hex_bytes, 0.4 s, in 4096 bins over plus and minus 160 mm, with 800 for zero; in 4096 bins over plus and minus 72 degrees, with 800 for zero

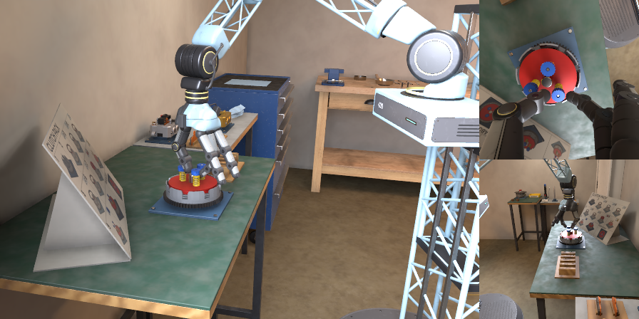R -102 386 1145, 0 100 0, 83 0 -55, 28, tips 0 -28 176, 30 105 172, 0 23 177, -30 104 173. Base. Camera 1353, 1 30 95, 100 -3 0

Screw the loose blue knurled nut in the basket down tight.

80B8038067FF7FF3DACEA80080080080088579680080C80380088F78B800800800
